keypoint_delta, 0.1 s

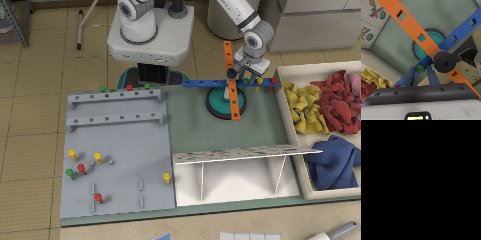R 245 1054 782, 0 100 0, -79 0 61, 32. Camera 1208, 1 87 50, 100 -1 0

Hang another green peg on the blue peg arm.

R506470505500500500500500500
